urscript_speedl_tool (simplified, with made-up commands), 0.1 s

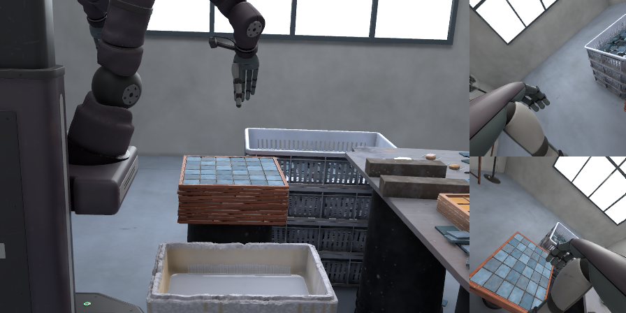R 19 240 1499, 0 100 -1, 0 1 100, 94, tips 15 -13 140, 21 96 141, 4 96 141, -12 97 136, -27 100 121. L -417 180 1755, 1 100 -1, -2 -1 -100, 94, tips 15 13 140, 21 -96 141, 4 -96 141, -12 -97 136, -27 -100 121. Camera 1100, 1 26 96, 100 -3 0

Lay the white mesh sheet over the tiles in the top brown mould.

right: speedl(in_tool([-0.061, -0.067, 0.085, 0.06, -0.02, 0.42]), a=5)
right: rq_move(94)
right: set_thumb([0.000, 0.021, 0.003])
right: set_index([0.000, -0.030, 0.000])
right: set_middle([0.000, -0.031, 0.000])
right: set_ring([0.000, -0.031, 0.000])
right: set_little([-0.001, -0.027, -0.003])
left: speedl(in_tool([0.111, 0.133, 0.092, -0.17, 0.10, 0.67]), a=5)
left: rq_move(94)
left: set_thumb([0.000, -0.021, 0.003])
left: set_index([0.000, 0.030, 0.000])
left: set_middle([0.000, 0.030, 0.000])
left: set_ring([0.000, 0.030, 0.000])
left: set_little([-0.001, 0.027, -0.004])
